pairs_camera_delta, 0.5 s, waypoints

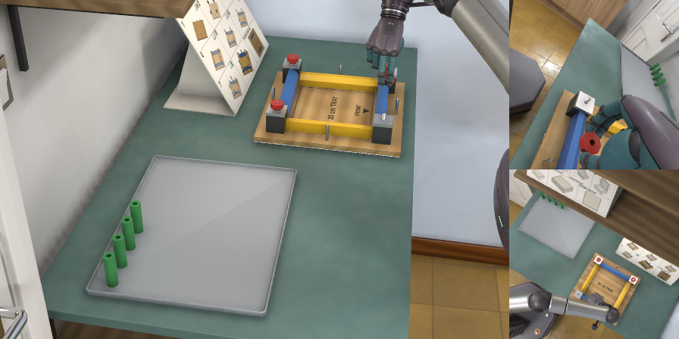R 318 -219 1770, 0 82 57, -37 53 -76, 24, tips 15 27 124, 23 65 125, 6 65 125, -10 43 56, -22 42 51. Base. Camera 1755, 0 -82 -57

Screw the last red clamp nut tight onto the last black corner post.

position x=+0 y=+0 z=-1 rotation rx=+0.0 ry=+0.0 rz=+0.0 grip=-16 thumb thumb_x=+1 thumb_y=+16 thumb_z=-4 index index_x=-1 index_y=-7 index_z=-2 middle middle_x=-1 middle_y=-9 middle_z=-3 ring ring_x=+0 ring_y=+0 ring_z=+0 little little_x=+0 little_y=+0 little_z=+0 | base forward=+3 left=+98 turn_left=-0.1
